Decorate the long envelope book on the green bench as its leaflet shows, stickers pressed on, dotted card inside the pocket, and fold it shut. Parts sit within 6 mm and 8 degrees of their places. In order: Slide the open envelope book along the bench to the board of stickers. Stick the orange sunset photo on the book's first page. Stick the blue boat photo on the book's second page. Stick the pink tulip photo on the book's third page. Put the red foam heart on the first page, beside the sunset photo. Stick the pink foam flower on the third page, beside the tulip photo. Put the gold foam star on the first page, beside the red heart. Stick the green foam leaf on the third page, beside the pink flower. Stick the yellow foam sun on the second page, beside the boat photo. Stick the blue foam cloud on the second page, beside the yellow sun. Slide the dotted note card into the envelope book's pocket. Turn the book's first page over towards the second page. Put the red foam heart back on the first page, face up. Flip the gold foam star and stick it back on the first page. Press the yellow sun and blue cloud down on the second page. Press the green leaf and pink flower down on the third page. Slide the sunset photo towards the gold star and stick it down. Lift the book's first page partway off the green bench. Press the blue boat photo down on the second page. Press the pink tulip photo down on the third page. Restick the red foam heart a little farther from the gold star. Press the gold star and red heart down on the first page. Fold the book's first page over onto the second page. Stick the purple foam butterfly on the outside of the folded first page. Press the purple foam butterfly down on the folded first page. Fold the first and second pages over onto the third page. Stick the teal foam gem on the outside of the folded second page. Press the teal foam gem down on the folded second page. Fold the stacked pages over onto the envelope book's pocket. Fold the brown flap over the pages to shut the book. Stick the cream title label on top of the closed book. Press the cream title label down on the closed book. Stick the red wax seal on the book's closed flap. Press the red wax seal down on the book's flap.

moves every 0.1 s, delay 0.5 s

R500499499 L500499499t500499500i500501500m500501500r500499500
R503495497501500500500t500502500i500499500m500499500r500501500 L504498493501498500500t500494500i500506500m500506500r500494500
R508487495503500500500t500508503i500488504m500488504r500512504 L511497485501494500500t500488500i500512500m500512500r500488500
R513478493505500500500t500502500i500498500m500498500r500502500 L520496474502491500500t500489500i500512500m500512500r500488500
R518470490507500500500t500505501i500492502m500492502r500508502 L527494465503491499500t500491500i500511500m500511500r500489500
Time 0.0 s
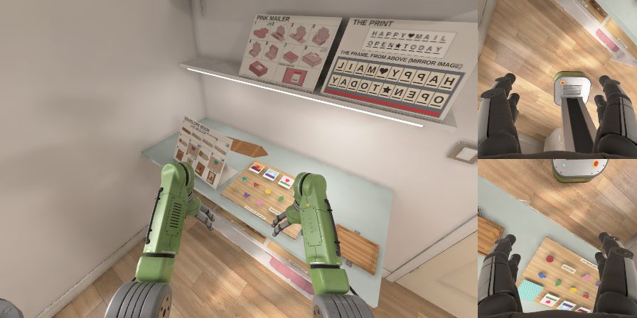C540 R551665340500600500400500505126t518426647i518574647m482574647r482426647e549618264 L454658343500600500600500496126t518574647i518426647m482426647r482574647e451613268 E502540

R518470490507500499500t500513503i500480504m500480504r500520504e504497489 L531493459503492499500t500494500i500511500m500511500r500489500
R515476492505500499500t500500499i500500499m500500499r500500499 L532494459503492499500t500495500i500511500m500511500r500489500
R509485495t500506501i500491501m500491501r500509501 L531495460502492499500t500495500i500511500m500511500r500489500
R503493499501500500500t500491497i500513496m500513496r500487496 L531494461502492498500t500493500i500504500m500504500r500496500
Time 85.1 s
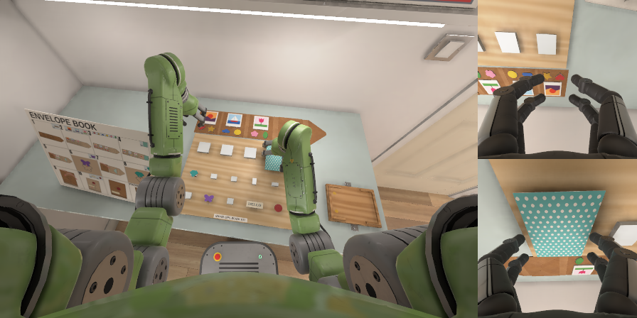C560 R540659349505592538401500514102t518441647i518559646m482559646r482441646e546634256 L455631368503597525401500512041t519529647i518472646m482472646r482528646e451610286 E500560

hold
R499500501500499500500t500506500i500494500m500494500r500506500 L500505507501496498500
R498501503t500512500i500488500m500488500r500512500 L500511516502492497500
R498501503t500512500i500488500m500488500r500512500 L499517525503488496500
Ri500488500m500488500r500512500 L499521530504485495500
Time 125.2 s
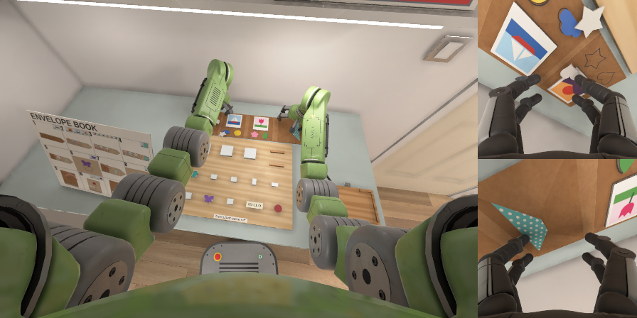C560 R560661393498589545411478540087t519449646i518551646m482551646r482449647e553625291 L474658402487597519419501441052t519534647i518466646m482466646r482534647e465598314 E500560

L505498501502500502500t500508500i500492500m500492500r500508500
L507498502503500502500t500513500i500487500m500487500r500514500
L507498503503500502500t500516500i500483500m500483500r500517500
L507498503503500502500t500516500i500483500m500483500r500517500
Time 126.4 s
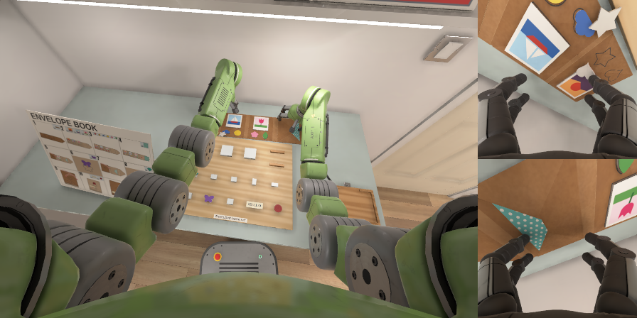C560 R559661393498589545411478540087t518449647i518551646m482551646r482449647e553625291 L479657405482595525419500441098t519557647i518443647m482443646r482557647e469596315 E500560

hold
L499502498
L499505498
Rt500499501 L499506498
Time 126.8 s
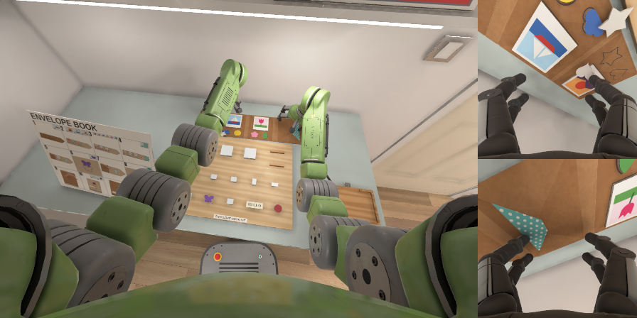C560 R559661393498589545411478540087t518449646i518551646m482551646r482449647e553625291 L481657406479594528419500441099t519557647i518443647m482443646r482557647e471595315 E500560

L499505498
L498504498
L498504497
L498503497
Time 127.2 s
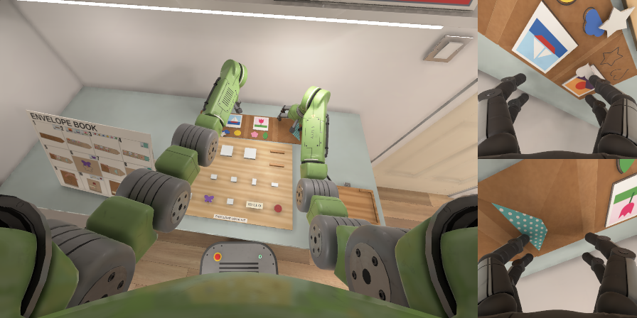C560 R559661393498589545411478540087t519449646i518551646m482551646r482449647e553625291 L481657406479594528419500441099t519557647i518443647m482443646r482557647e471596315 E500560

Rt501499500 L497503498
L497502498
L498503498
L498503498
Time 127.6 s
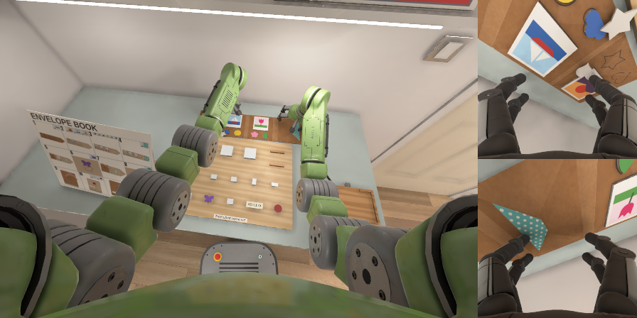C560 R559661393498589545411478540087t518449647i518551646m482551646r482449647e553625291 L480660406479594528419500441099t519557647i518443647m482443646r482557647e471596314 E500560

L498503497
hold
hold
hold
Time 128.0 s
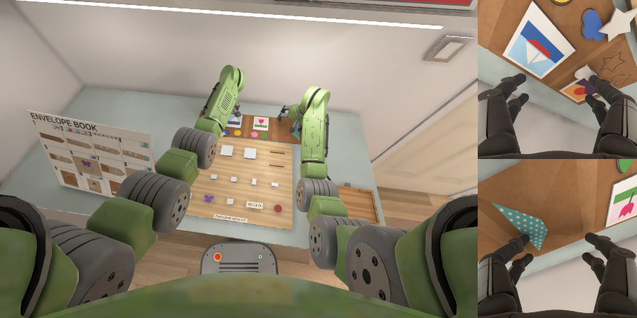C560 R559661393498589545411478540087t519449647i518551646m482551646r482449647e553625291 L480662405479594528419500441099t519557647i518443647m482443646r482557647e470598314 E500560

hold
hold
L499494499
L499489499
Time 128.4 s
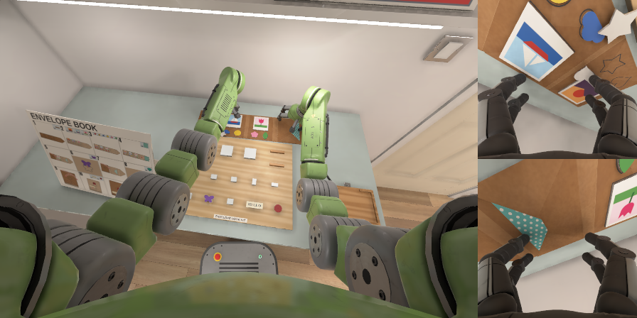C560 R560661393498589545411478540087t519449647i518551646m482551646r482449647e553625291 L479663405479594528419500441099t519557647i518443647m482443646r482557647e470599313 E500560

L499491499
Rt500499500 L500496498
hold
hold
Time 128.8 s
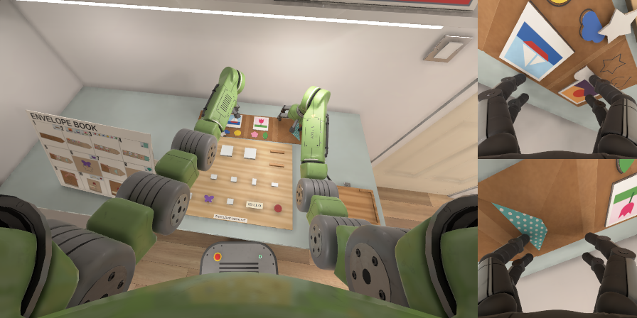C560 R559661393498589545411478540087t519449647i518551646m482551646r482449647e553625291 L479662405479594528419500441099t519557647i518443647m482443646r482557647e470599313 E500560

L499493498500501500500
L500488497500503499500
L500490494500508499500
L501495491499514498500
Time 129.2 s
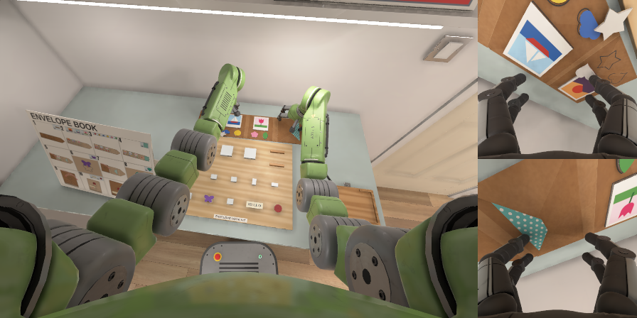C560 R559661393498589545411478540087t518449647i518551646m482551646r482449647e553625291 L479660405479594528419500441099t519557647i518443647m482443646r482557647e470599313 E500560

L501498490499517498500
L501499489499517497500
L501500489498518497500
L501499488498518497500
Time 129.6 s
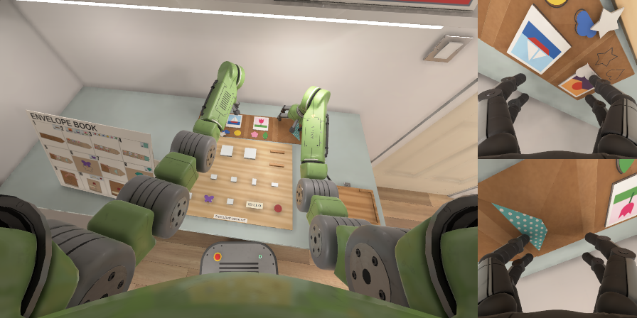C560 R559661393498589545411478540087t518449646i518551646m482551646r482449647e553625291 L480656404482594529416501446099t519557647i518443647m482443646r482557647e469601311 E500560

L499499488498518498500
L499500488498518498500
L498500488498518498500
Rt501499501 L498500488498517498500
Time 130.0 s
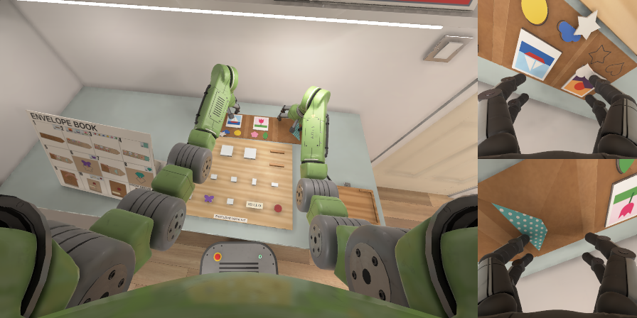C560 R559661393498589545411478540087t518449646i518551646m482551646r482449647e553625291 L480656400492595531406503465099t519557647i518443647m482443646r482557647e466606307 E500560

L497500488498517498500
L497499488497518498500
L496500487497518498500
L496499488497518498500
